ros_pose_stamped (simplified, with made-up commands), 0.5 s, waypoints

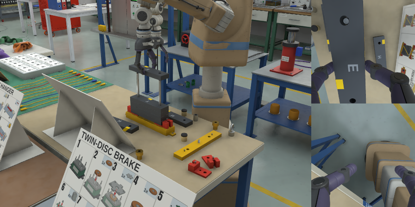R 303 -347 946, 0 0 -100, -100 0 0, 64, tips 0 -19 146, 0 62 147. L 317 221 1066, 0 0 -100, 66 75 0, 43, tips 0 8 146, 0 -51 147. Base. Camera 181 1571 1510, 6 -91 -40, -100 -6 -1
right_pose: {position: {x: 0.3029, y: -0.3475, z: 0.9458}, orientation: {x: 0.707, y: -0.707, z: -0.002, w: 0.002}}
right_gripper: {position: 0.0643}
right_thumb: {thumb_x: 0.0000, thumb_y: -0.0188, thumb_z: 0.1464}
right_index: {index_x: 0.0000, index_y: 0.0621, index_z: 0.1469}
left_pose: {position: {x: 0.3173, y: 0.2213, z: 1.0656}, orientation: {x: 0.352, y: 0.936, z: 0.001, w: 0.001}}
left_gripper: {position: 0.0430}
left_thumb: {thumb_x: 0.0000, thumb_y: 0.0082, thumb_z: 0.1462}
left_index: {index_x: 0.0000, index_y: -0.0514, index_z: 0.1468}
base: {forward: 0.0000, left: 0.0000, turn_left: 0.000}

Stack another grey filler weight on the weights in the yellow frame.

right_thumb: {thumb_x: 0.0000, thumb_y: -0.0190, thumb_z: 0.1456}
right_index: {index_x: 0.0000, index_y: 0.0620, index_z: 0.1469}
left_pose: {position: {x: 0.3172, y: 0.2207, z: 1.0293}, orientation: {x: 0.352, y: 0.936, z: -0.007, w: -0.009}}
left_gripper: {position: 0.0280}
left_thumb: {thumb_x: 0.0000, thumb_y: -0.0213, thumb_z: 0.1276}
left_index: {index_x: 0.0000, index_y: -0.0027, index_z: 0.1358}
